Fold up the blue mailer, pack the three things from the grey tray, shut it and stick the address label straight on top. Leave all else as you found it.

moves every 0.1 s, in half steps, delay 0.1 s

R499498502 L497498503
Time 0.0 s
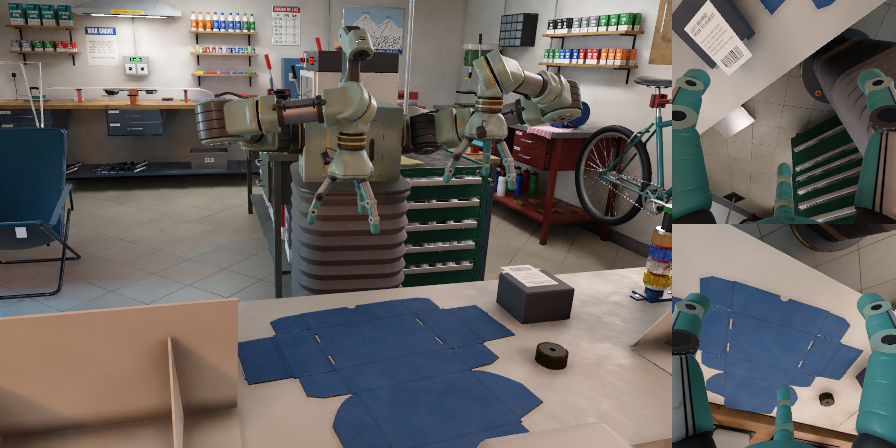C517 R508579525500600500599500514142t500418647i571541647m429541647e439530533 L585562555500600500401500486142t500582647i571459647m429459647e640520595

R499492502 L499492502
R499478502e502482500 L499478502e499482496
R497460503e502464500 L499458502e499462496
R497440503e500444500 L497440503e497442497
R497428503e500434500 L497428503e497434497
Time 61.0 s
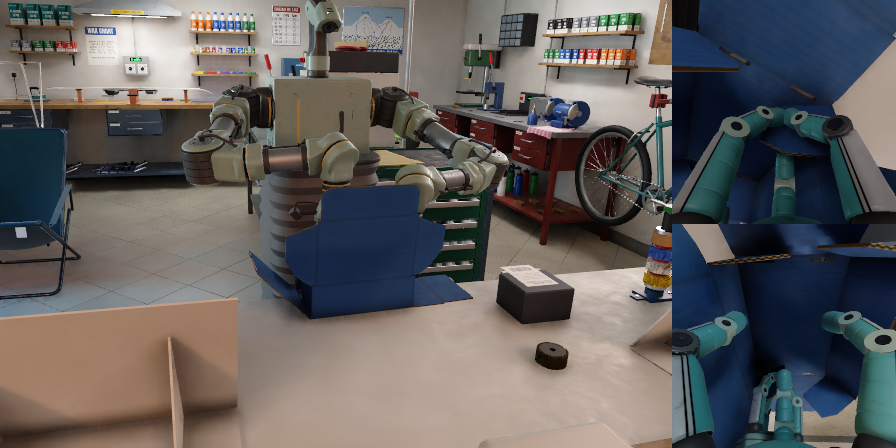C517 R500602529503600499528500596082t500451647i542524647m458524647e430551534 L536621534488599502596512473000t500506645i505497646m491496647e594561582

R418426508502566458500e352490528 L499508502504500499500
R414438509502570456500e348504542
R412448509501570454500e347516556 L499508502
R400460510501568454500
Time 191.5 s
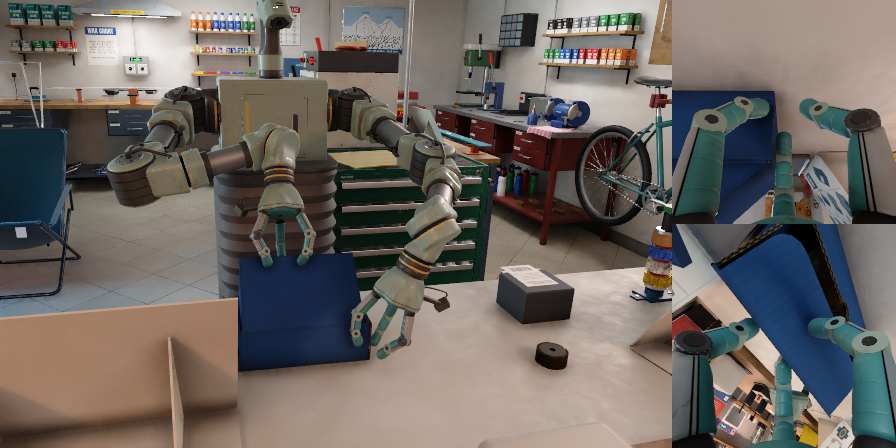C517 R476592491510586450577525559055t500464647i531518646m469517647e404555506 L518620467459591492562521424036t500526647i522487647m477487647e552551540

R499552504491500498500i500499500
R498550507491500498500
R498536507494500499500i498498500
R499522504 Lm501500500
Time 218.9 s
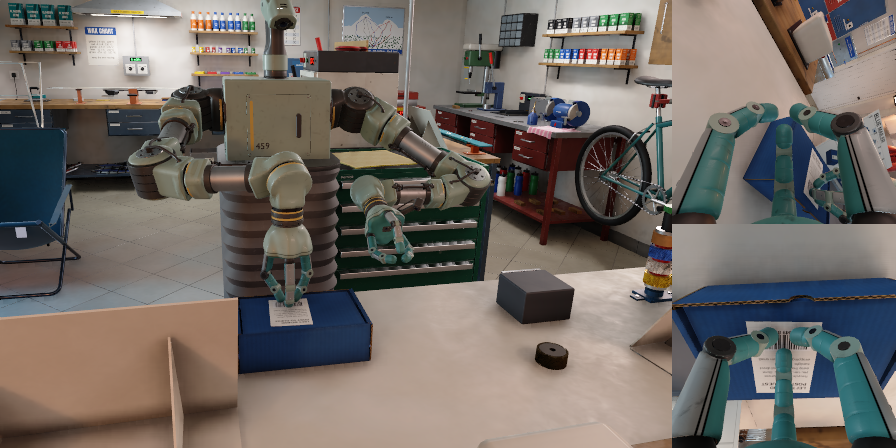C517 R478609489501600497594498466015t500485647i513508647m486508647e410553512 L534593510522529407506404471014t500515647i513492647m487492646e586573589

hold
hold
L499498502
R497504503m500501500 L507498504
R495484503 L547498517501508504500
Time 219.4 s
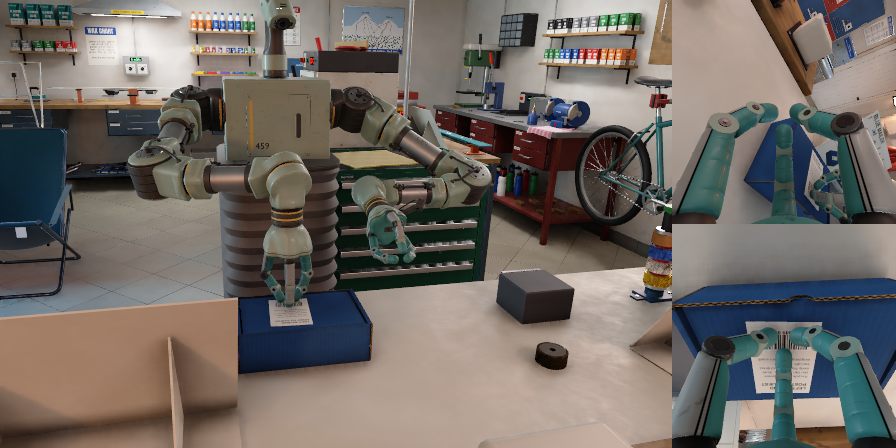C517 R478609489501600498594498466015t500484646i513508646m486508646e410553512 L535593510522529407506404472014t500515647i513492647m487492646e587572590

R490462502500496500500t500499501 L596496530506516507500
R459440500495484497500e455476495 L637492545516510506500e596360629
R423428498489470490500 L657490554528498505500
R384430496485458487500 L661490559530492505500
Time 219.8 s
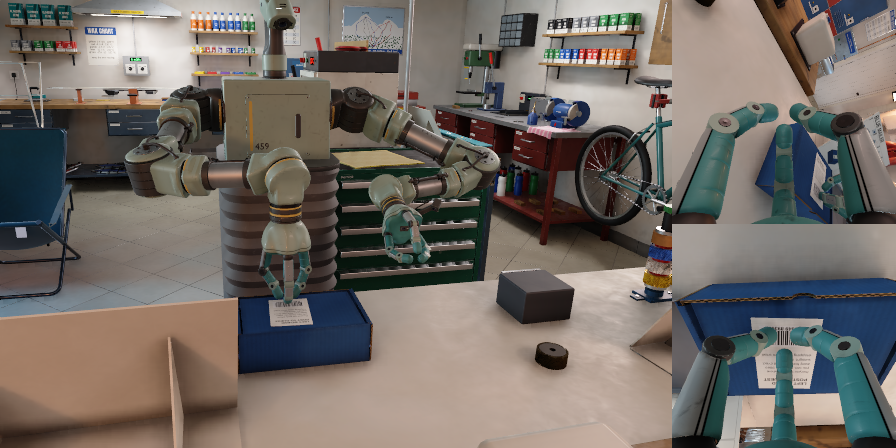C517 R477605489501600498595498467016t500483647i514508647m486508646e409551512 L545594513517532407507405469014t500515647i513492647m487492646e596561601

R360436491482450484500 L659492560528490505500
R349442490481446482500t500501499 L650492572532488513500
R349444490481444482500e335520551 L635490588539484523500
R352444491481444482500 L603488600545478534500
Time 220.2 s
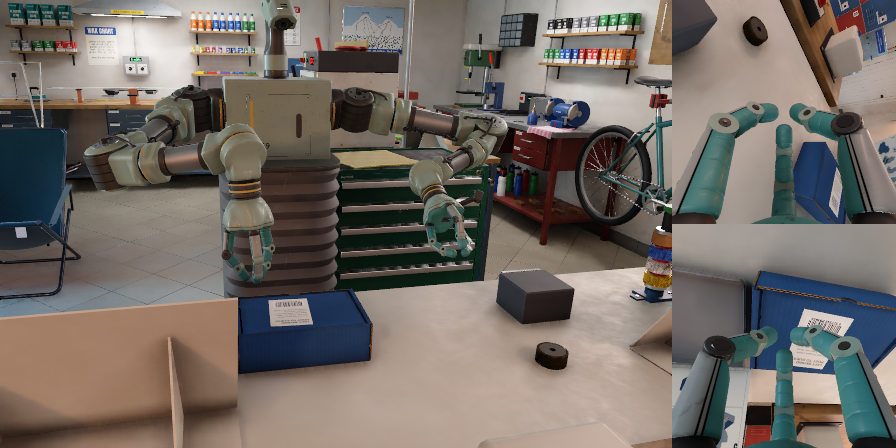C517 R459595488510599490599489491016t500484647i514508647m486508646e386550514 L570593522520546414511411455014t500515647i513492647m487492646e603543622

R356446492480446484500 L569488605551472541500
R387458493485458487500 L540488605555470546500
R429474495 L525490603557470548500
R467488498 L514492581546476538500
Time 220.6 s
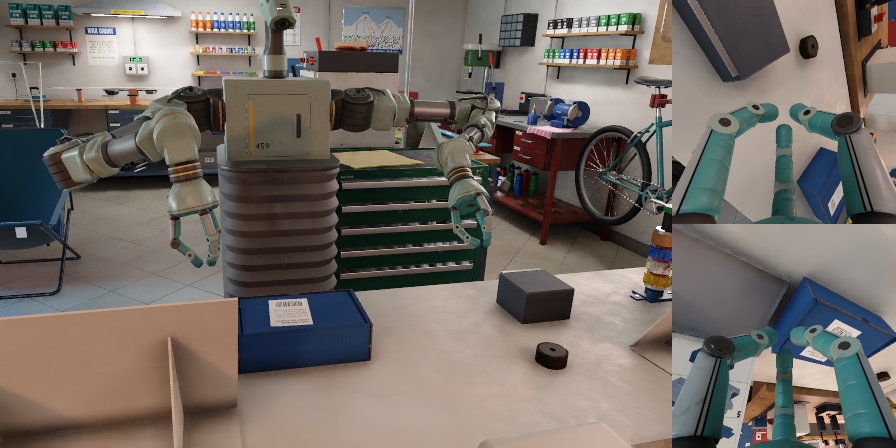C517 R438588486523596485596480520016t500484646i514508647m486508646e363552523 L584593537519570431533429438014t500515647i513492647m487493646e603533639

L506494550529486526500
hold
hold
hold
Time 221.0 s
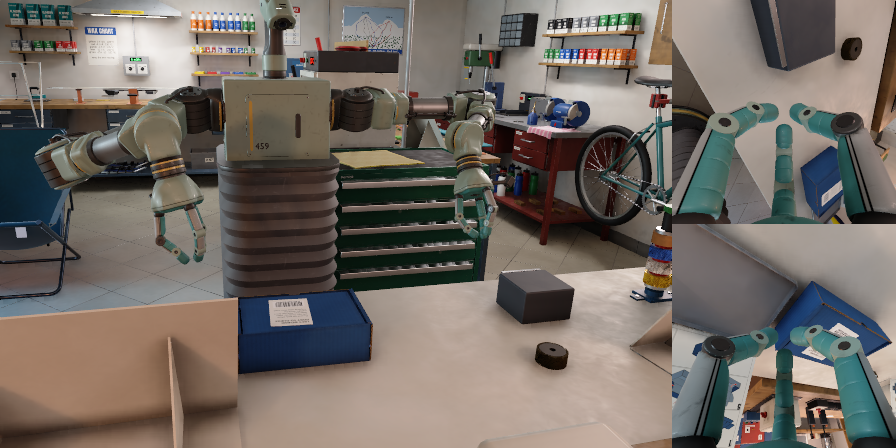C517 R434586485525596485594479526016t500484646i514508647m486508646e360552525 L586592548512584447550449430014t500515647i513492647m487493646e602530645

hold
hold
hold
L496498501
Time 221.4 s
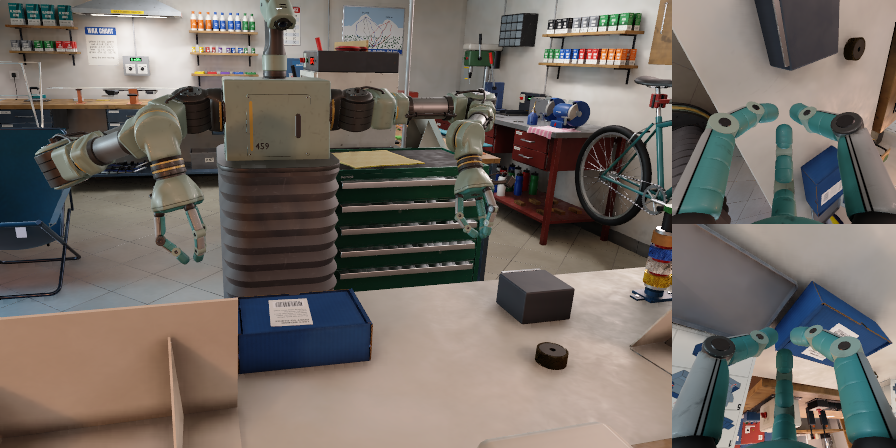C517 R434586485525596485594479525016t500484646i514508647m486508646e360552525 L586592548512585448551450430014t500515647i513492647m487493646e602530645

R498498500 L494496501
hold
R496498501 L497496503
hold
hold
